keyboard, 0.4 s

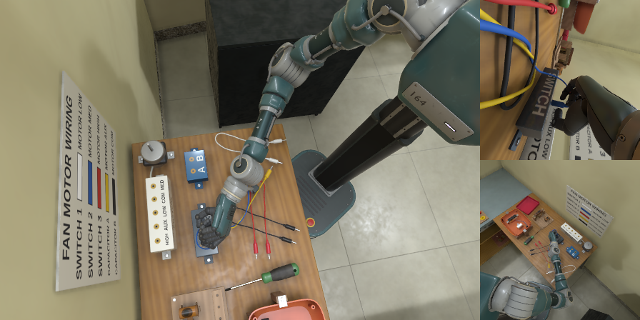R -72 811 71, -85 44 -28, 25 -13 -96, 10, tips 17 29 106, 18 65 108, 6 43 74, -10 41 64, -21 39 59. Base. Camera 865, 5 94 33, 100 -6 0

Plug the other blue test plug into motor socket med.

> d16 r25 w5 i1 q1 ring 0 -1 1
